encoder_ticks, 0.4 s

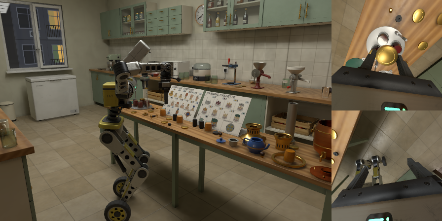R joints -6 122 24 115 126 -89 34, 335 -322 300, 0 0 -100, 0 -100 0, 110. L joints 67 116 -65 69 -82 97 -74, 143 709 220, 1 -1 -100, -51 -86 0, 57. Torso joints 325. Base. Camera 298 -1813 616, 2 97 -25, 100 -3 -1
1976,3439,2317,3362,3476,1034,2433,110,2809,3364,1306,2833,1120,3152,1201,57,325,0,0,2048

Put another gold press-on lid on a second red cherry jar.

1976,3439,2317,3362,3476,1034,2433,110,2833,3319,1122,2734,1161,3007,1110,47,325,0,0,2048
